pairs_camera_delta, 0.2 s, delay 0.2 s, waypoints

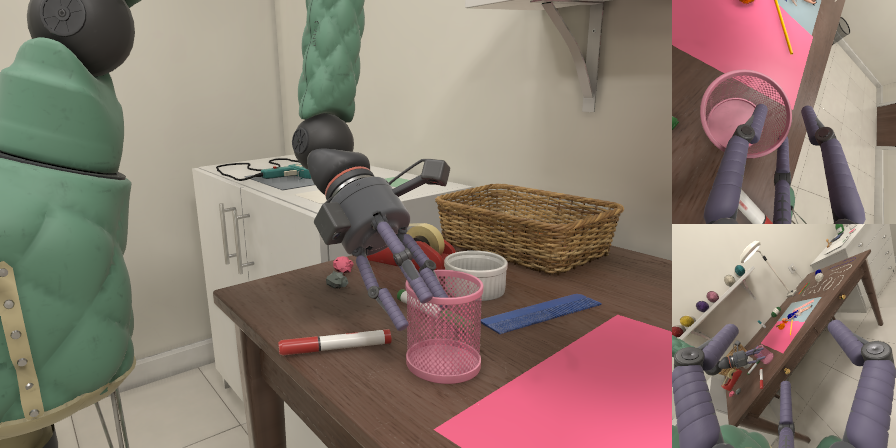R -322 -39 204, 100 5 -2, -4 37 -93, 102. L 87 81 554, 42 75 -51, -9 -52 -85, 45. Camera 321, -4 -96 -27

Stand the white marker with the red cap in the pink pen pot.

R: position x=+0 y=+0 z=+0 rotation rx=+0.0 ry=+0.0 rz=-0.1 | L: position x=-16 y=-28 z=+15 rotation rx=+0.2 ry=+0.1 rz=-0.2 grip=-4
